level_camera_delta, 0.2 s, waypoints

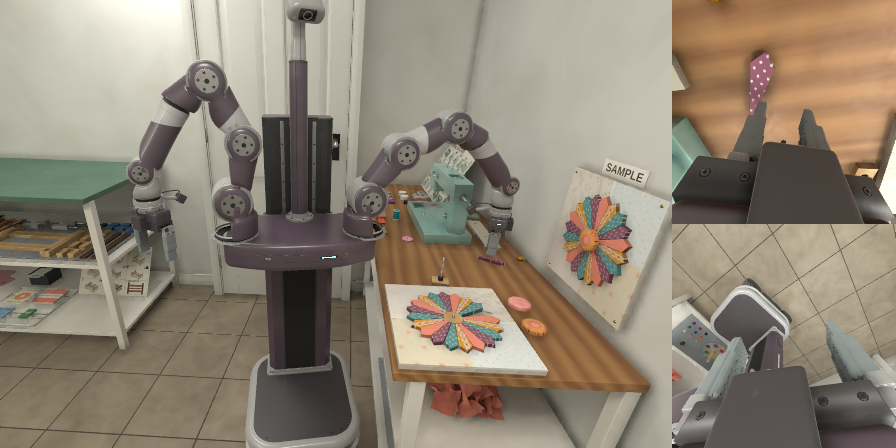R -473 447 855, 0 100 -1, -90 0 43, 94. L 538 510 1057, 1 100 0, -38 0 -93, 40. Base. Camera 576, 1 38 92, 100 -3 0

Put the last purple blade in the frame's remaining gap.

R500500500 L519511527500510501500 B500500500
